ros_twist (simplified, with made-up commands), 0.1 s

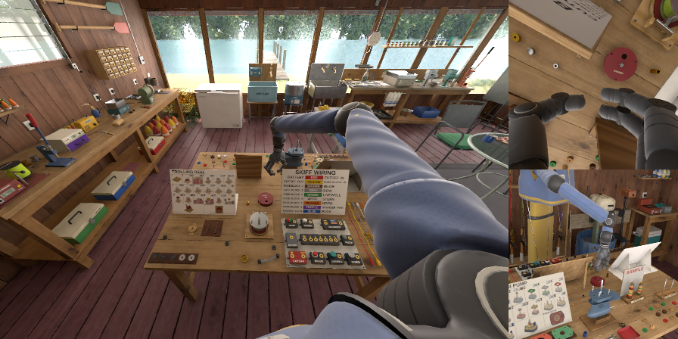R 914 -504 173, -5 3 -100, -3 100 4, 21, tips 0 -24 158, 15 20 159, -15 20 159. Base. Camera 138 -41 938, 72 -28 -64, -37 -93 0

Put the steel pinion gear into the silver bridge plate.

twist: {linear: {x: 0.078, y: -0.146, z: -0.071}, angular: {x: -0.01, y: -0.03, z: -0.28}}
gripper: {position: 0.020}
thumb: {thumb_x: 0.000, thumb_y: -0.016, thumb_z: 0.026}
index: {index_x: 0.000, index_y: 0.038, index_z: 0.025}
middle: {middle_x: 0.000, middle_y: 0.041, middle_z: 0.025}
cmd_vel: {linear: {x: 0.000, y: 0.000}, angular: {z: 0.00}}
